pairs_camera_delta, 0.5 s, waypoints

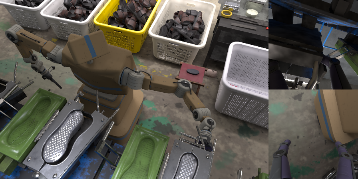R -649 -48 1705, 32 57 75, 70 39 -59, 126, tips 0 -74 146, 0 74 147. L 297 335 926, -39 62 -69, 85 53 -1, 89, tips 0 2 141, 0 -104 128. Camera 1694, 0 -60 -80

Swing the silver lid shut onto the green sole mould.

R: position x=+0 y=-1 z=+0 rotation rx=-0.1 ry=+0.0 rz=-0.5 | L: position x=+5 y=-17 z=-23 rotation rx=-8.4 ry=+13.6 rz=-14.3 grip=+5 thumb thumb_x=+0 thumb_y=+9 thumb_z=+7 index index_x=+0 index_y=+5 index_z=+3
